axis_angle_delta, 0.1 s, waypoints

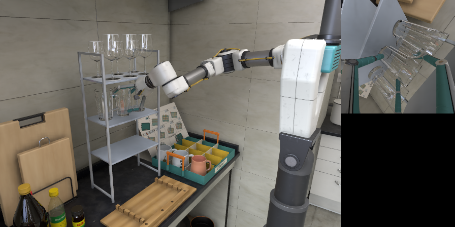R 732 86 451, 86 -4 -51, 51 -3 86, 96, tips 0 -54 200, 47 27 200, -47 27 200. Base. Camera -143 823 746, 60 -74 -31, -77 -63 1

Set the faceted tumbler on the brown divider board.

position: 0.0 0.0 0.0; rotation: 0.67 0.31 0.68 0.1; gripper: 8.6; thumb: 0.0 0.5 0.0; index: -0.4 -0.3 0.0; middle: 0.4 -0.2 0.0
base: 0.0 0.0 0.0
